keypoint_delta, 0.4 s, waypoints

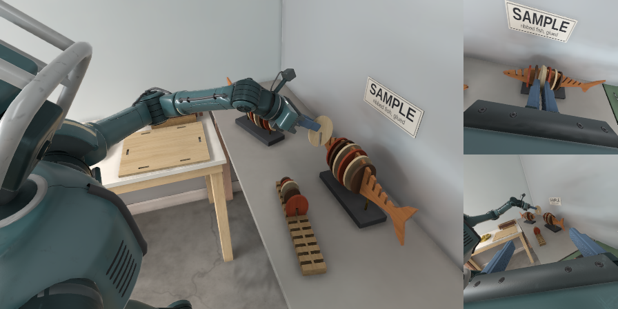R 133 365 19, 15 8 98, 99 2 -16, 110. L 179 431 679, 82 55 17, 20 0 -98, 6. Base. Camera 681, -5 60 80, 100 8 0

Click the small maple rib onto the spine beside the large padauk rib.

R500500500 L572515567497500518497499506 B500500500
